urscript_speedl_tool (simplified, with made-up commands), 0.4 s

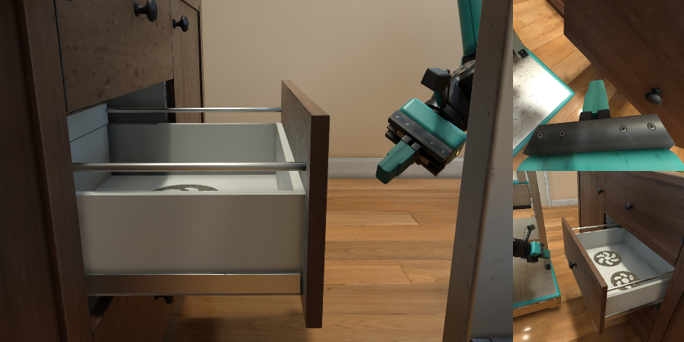R 181 160 604, -75 56 -34, -64 -51 58, 0. Camera 259, 0 26 97, 100 0 0

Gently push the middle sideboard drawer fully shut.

speedl(in_tool([-0.071, 0.063, 0.005, 0.34, -0.41, -0.44]), a=5)
rq_move(255)
